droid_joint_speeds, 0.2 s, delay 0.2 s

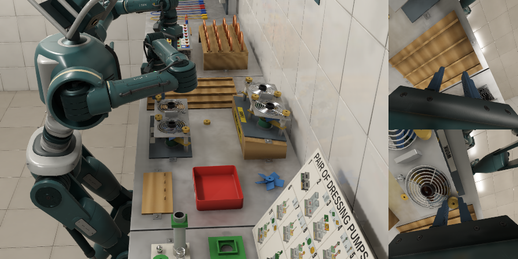R joints 96 -9 -88 97 -85 91 -153, 289 131 104, 1 -1 -100, -98 19 -1, 23. L joints 120 79 -101 120 -76 103 -97, 347 351 177, -1 0 -100, -66 75 1, 42. Torso joints 353. Base. Camera 223 -1543 942, 10 86 -51, 99 -12 0

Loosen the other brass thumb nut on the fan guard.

[0.01, -0.01, -0.01, -0.01, 0.02, 0.00, 0.19, 0.70, 0.00, 0.00, 0.00, 0.00, 0.00, 0.00, 0.00, 0.62, 0.000, 0.000, 0.000, 0.00]
